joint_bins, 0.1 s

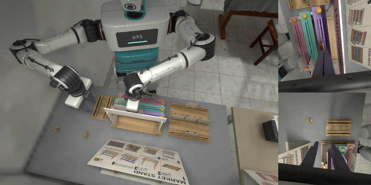R joints 110 57 -93 108 105 -100 -13, 420 -270 1071, -1 -1 -100, -90 43 0, 40. L joints 110 2 -104 80 113 -81 -33, 443 -47 1020, 0 0 -100, 95 -30 0, 1. Torso joints 389. Base. Camera 723 -49 1730, -47 4 -88, 12 99 -2

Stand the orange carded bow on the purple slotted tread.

128 128 128 128 128 128 128 80 128 128 128 128 128 128 128 40 128 128 128 128
